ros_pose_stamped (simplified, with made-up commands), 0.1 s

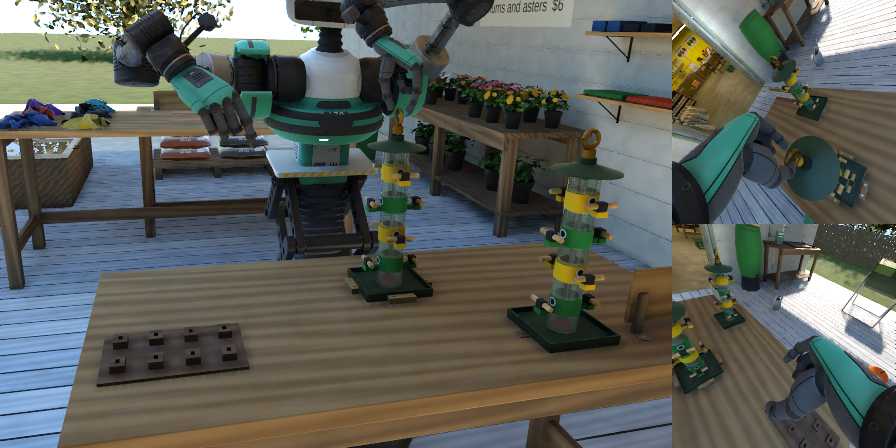R 560 -299 363, -20 38 -90, 88 48 1, 45, tips 15 6 125, 15 88 126, 7 43 74, -10 40 66, -21 39 59. L 444 46 404, 0 0 -100, -58 -82 0, 12, tips 14 -28 124, 15 -66 126, 6 -43 74, -10 -40 66, -22 -39 60. Base. Camera 1602 -411 546, -92 26 -31, 26 96 3
right_pose: {position: {x: 0.5604, y: -0.2993, z: 0.3633}, orientation: {x: -0.496, y: -0.840, z: -0.115, w: 0.187}}
right_gripper: {position: 0.0450}
right_thumb: {thumb_x: 0.0150, thumb_y: 0.0056, thumb_z: 0.1245}
right_index: {index_x: 0.0152, index_y: 0.0881, index_z: 0.1258}
right_middle: {middle_x: 0.0065, middle_y: 0.0430, middle_z: 0.0738}
right_ring: {ring_x: -0.0102, ring_y: 0.0403, ring_z: 0.0660}
right_little: {little_x: -0.0215, little_y: 0.0388, little_z: 0.0593}
left_pose: {position: {x: 0.4439, y: 0.0459, z: 0.4036}, orientation: {x: 0.953, y: -0.302, z: 0.000, w: 0.000}}
left_gripper: {position: 0.0118}
left_thumb: {thumb_x: 0.0143, thumb_y: -0.0277, thumb_z: 0.1239}
left_index: {index_x: 0.0152, index_y: -0.0659, index_z: 0.1256}
left_middle: {middle_x: 0.0062, middle_y: -0.0431, middle_z: 0.0745}
left_ring: {ring_x: -0.0098, ring_y: -0.0404, ring_z: 0.0662}
left_little: {little_x: -0.0215, little_y: -0.0392, little_z: 0.0597}
base: {forward: 0.0000, left: 0.0000, turn_left: 0.000}

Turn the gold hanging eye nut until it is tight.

right_pose: {position: {x: 0.5602, y: -0.2980, z: 0.3636}, orientation: {x: -0.496, y: -0.840, z: -0.115, w: 0.187}}
right_gripper: {position: 0.0451}
right_thumb: {thumb_x: 0.0150, thumb_y: 0.0057, thumb_z: 0.1245}
right_index: {index_x: 0.0152, index_y: 0.0883, index_z: 0.1258}
right_middle: {middle_x: 0.0066, middle_y: 0.0430, middle_z: 0.0739}
right_ring: {ring_x: -0.0103, ring_y: 0.0406, ring_z: 0.0656}
right_little: {little_x: -0.0212, little_y: 0.0395, little_z: 0.0585}
left_pose: {position: {x: 0.4433, y: 0.0474, z: 0.4038}, orientation: {x: 0.954, y: -0.301, z: -0.003, w: 0.000}}
left_gripper: {position: 0.0119}
left_thumb: {thumb_x: 0.0144, thumb_y: -0.0276, thumb_z: 0.1240}
left_index: {index_x: 0.0150, index_y: -0.0651, index_z: 0.1257}
left_middle: {middle_x: 0.0061, middle_y: -0.0431, middle_z: 0.0746}
left_ring: {ring_x: -0.0098, ring_y: -0.0404, ring_z: 0.0665}
left_little: {little_x: -0.0213, little_y: -0.0392, little_z: 0.0602}
base: {forward: 0.0000, left: 0.0001, turn_left: 0.000}
